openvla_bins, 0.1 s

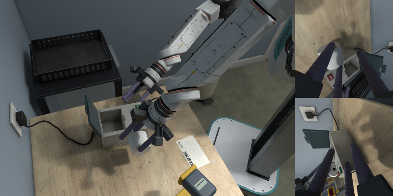R -74 15 954, -66 74 -12, -32 -13 94, 50. L -45 130 779, -57 63 53, -78 -22 -58, 67. Camera 1694, 5 -65 -76

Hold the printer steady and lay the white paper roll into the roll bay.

128 128 128 128 128 128 107 124 112 131 126 122 133 127
